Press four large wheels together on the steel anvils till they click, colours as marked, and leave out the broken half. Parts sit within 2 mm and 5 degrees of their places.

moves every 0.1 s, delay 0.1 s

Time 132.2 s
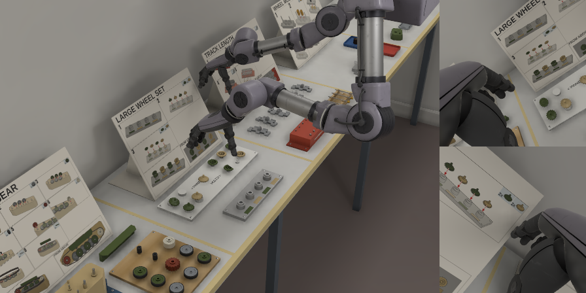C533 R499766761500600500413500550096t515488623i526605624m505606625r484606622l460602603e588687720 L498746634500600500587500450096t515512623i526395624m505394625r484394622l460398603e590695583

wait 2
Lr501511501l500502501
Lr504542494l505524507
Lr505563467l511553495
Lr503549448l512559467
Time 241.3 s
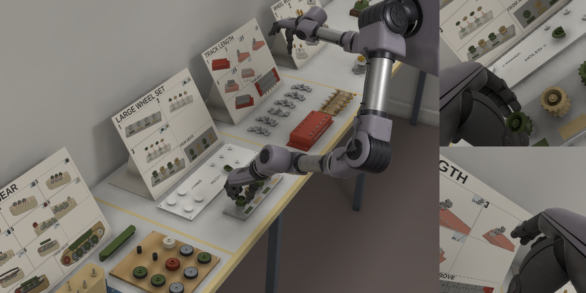C533 R563759844482594529445466576096t515488623i526605624m505606625r484606622l460602603e638717752 L518806655497600502585503448029t515476624i522433625m505431625r488458556l472461551e594723591

Lt500500499i500499500m500499500
Lt500501500i500499500m500499500
Lt500505500i501495500m500495500
Lt500508500i501491500m500491500r500501505l500501503
Lt500510500i501489500m500490500r500502506l500501505
Lt500511500i501489500m500490500r500502506
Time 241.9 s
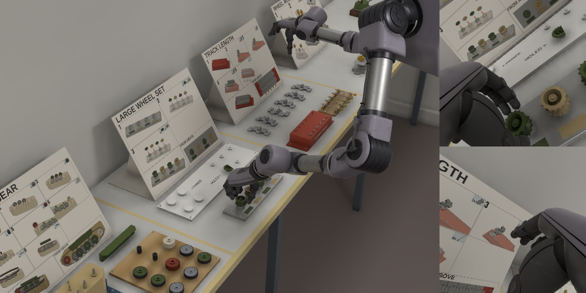C533 R563759844482594529445466576096t515488623i526605624m505606625r484606622l460602603e638717752 L519806655497600502585503448037t515480624i523428625m505427625r488458556l473461552e594723591

Lt500511500i501489500m500490500r500501505l500501504
Lt500511500i501489500m500489500r500500504l500501503
Lt500511500i501489500m500489500
Lt500510500i501490500m500490500l500500501
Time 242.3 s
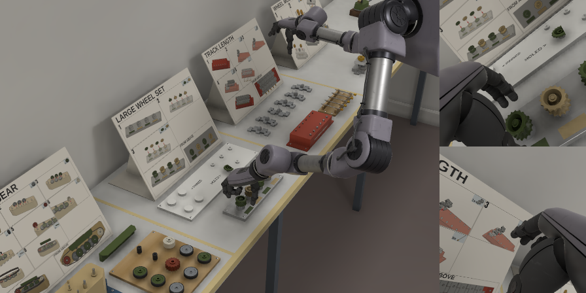C533 R563759844482594529445466576096t515488623i526605624m505606625r484606622l460602603e638717752 L519806655497600502585503448068t515495624i524412626m505412626r489460565l473463558e594723591

hold
hold
hold
hold
L500498500
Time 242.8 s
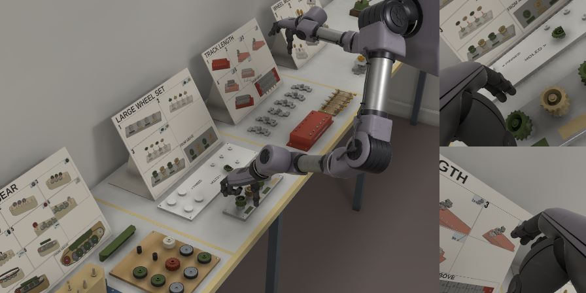C533 R563759844482594529445466576096t515488623i526605624m505606625r484606622l460602603e638717752 L519806655497600502585503448088t515505624i525402626m505402626r489460566l473463559e594723591

L500493500
L499485501
L498475501
L494469503
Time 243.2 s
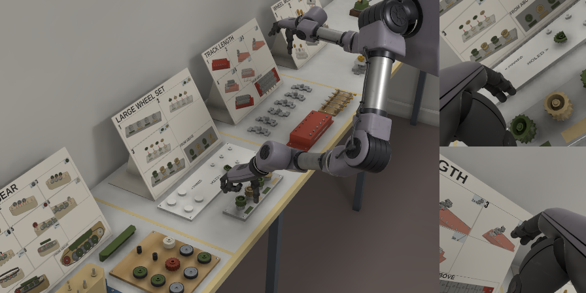C533 R563759844482594529445466576096t515488623i526605624m505606625r484606622l460602603e638717752 L518803655497600502585504448088t515505624i525402626m505402626r489460566l473463559e593721589

L488465506
L484468509
L483472510
L485478510
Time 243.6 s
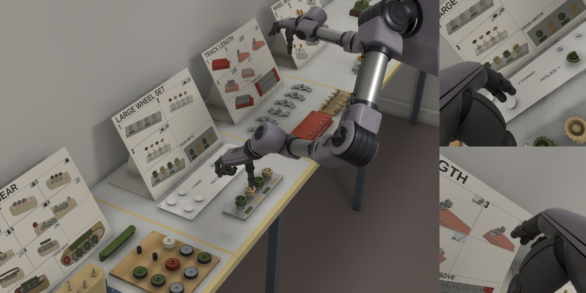C533 R563759844482594529445466576096t515488623i526605624m505606625r484606622l460602603e638717752 L514789657497600502585504448088t515505624i525402626m505402626r489460566l473463559e582711583

L487483508
L491487506
L494492503
L496496502
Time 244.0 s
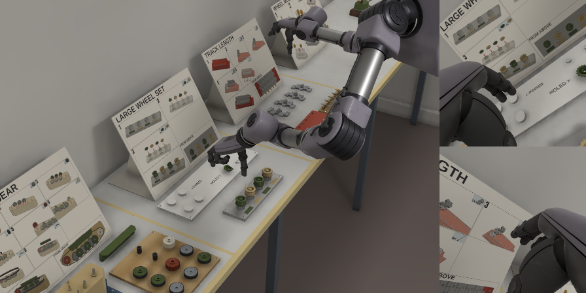C533 R563759844482594529445466576096t515488623i526605624m505606625r484606622l460602603e638717752 L509782661497600502585503448088t515505624i525402626m505402626r489460566l473463559e574706582

hold
hold
hold
hold
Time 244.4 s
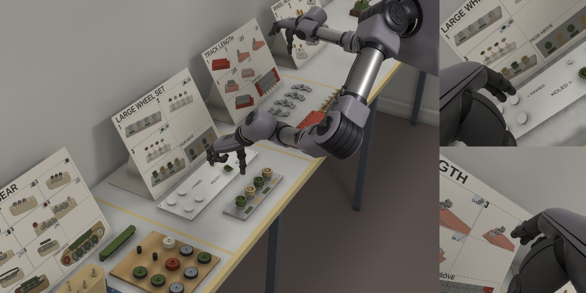C533 R563759844482594529445466576096t515488623i526605624m505606625r484606622l460602603e638717752 L508780661497600502585503448088t515505624i525402626m505402626r489460566l473463559e572705583

hold
hold
hold
hold
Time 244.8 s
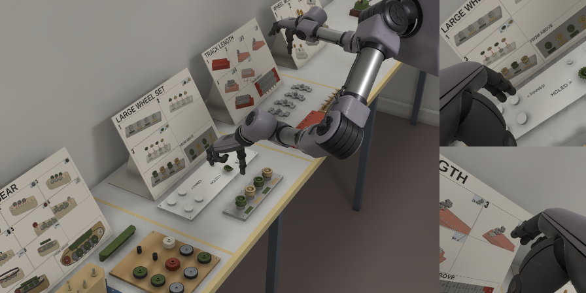C533 R563759844482594529445466576096t515488623i526605624m505606625r484606622l460602603e638717752 L508780661497600502585503448088t515505624i525402626m505402626r489460566l473463559e572705583

hold
hold
hold
hold
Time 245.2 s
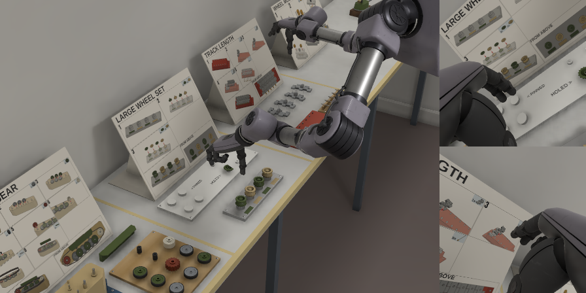C533 R563759844482594529445466576096t515488623i526605624m505606625r484606622l460602603e638717752 L508781661497600502585503448088t515505624i525402626m505402626r489460566l473463559e572705583

done
